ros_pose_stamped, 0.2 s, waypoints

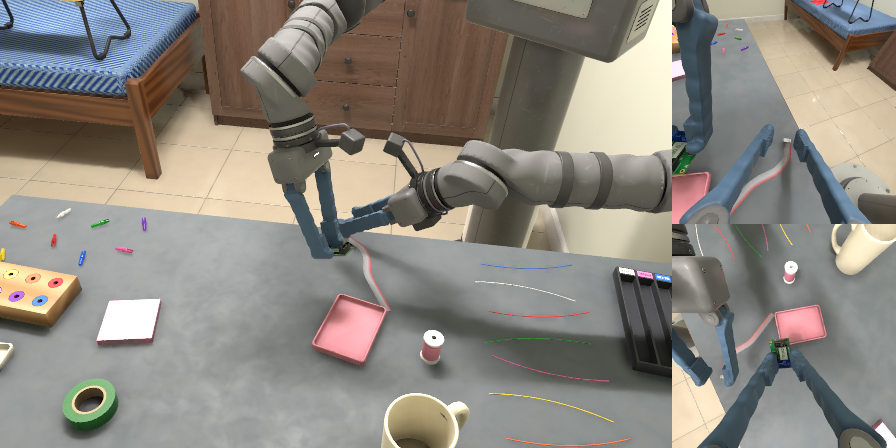R 686 6 99, 1 38 -93, 95 30 13, 19. L 578 -30 61, 15 -74 -65, -99 -13 -8, 32. Camera 1134 410 629, -59 -51 -63, -67 74 3
right_pose: {position: {x: 0.6862, y: 0.0059, z: 0.0993}, orientation: {x: -0.572, y: -0.797, z: -0.159, w: 0.108}}
right_gripper: {position: 0.0194}
left_pose: {position: {x: 0.5784, y: -0.0300, z: 0.0607}, orientation: {x: 0.673, y: -0.611, z: 0.337, w: 0.246}}
left_gripper: {position: 0.0320}

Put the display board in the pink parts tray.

right_pose: {position: {x: 0.6862, y: 0.0061, z: 0.0993}, orientation: {x: -0.573, y: -0.796, z: -0.159, w: 0.111}}
right_gripper: {position: 0.0000}
left_pose: {position: {x: 0.5743, y: -0.0472, z: 0.0316}, orientation: {x: 0.675, y: -0.605, z: 0.345, w: 0.246}}
